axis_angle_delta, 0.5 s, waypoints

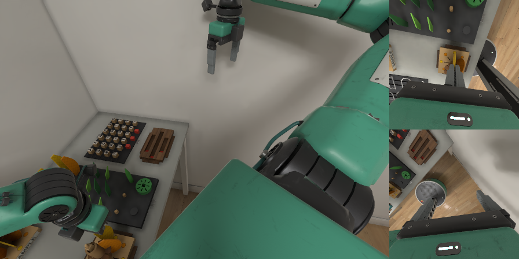R 410 -527 402, 0 0 -100, 0 -100 0, 110. L 388 7 140, 0 0 -100, -85 -53 0, 2. Base. Camera 109 -62 653, 47 -52 -71, -74 -67 0

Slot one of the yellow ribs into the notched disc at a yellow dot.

right position: 0.0 0.0 0.0; rotation: -0.76 -0.65 -0.02 0.1
left position: -0.5 0.8 -0.2; rotation: -0.90 -0.44 -0.04 0.1; gripper: 0.0
base: 0.0 0.0 0.0
